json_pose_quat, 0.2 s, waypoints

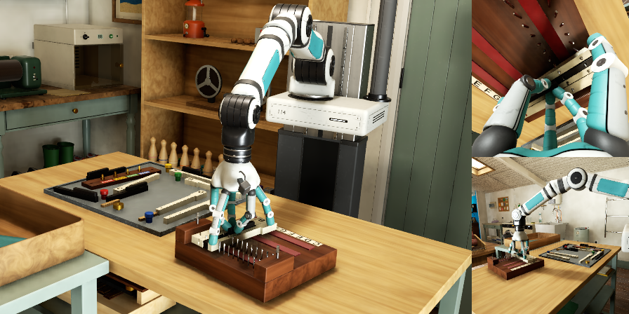R 759 100 878, 2 1 -100, -29 -96 -2, 7, tips 0 -12 146, 89 -29 145, 6 9 145, -7 9 145, -89 -29 145. Base. Camera 1815 628 1358, -86 -43 -26, -46 89 5
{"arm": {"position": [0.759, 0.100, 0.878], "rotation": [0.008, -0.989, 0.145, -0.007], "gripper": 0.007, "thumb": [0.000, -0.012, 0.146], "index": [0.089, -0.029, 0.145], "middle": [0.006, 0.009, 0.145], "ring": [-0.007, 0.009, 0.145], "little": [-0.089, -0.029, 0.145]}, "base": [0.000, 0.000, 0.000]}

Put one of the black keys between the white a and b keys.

{"arm": {"position": [0.758, 0.100, 0.877], "gripper": 0.008, "thumb": [0.000, -0.013, 0.146], "index": [0.090, -0.029, 0.145], "middle": [0.007, 0.011, 0.145], "ring": [-0.007, 0.010, 0.145]}, "base": [0.000, -0.001, 0.000]}
